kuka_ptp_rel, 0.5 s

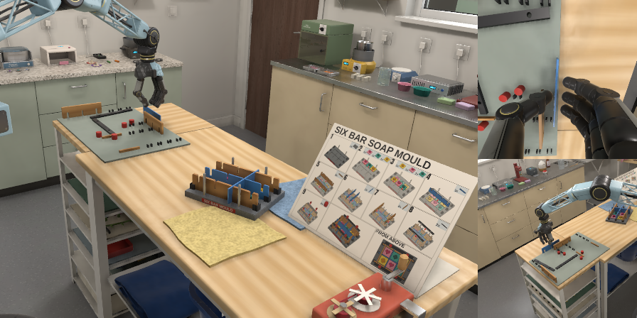R joints -15 69 -12 51 11 59 26, 957 152 90, 3 -2 -100, 93 -36 3, 16, tips 0 -21 176, 30 18 178, 0 19 178, -30 18 178. Torso joints 627. Camera -442 -1201 681, 77 49 -40, 55 -83 5

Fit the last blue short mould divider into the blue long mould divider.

PTP_REL {A1 0.11, A2 1.67, A3 0.29, A4 0.47, A5 0.14, A6 -2.65, A7 -0.11}
GRIP(24.2)
SET_thumb({thumb_x 0.0, thumb_y -4.3, thumb_z 0.1})
SET_index({index_x 0.0, index_y 4.2, index_z 0.0})
SET_middle({middle_x 0.0, middle_y 3.9, middle_z 0.0})
SET_ring({ring_x 0.0, ring_y 4.9, ring_z 0.0})
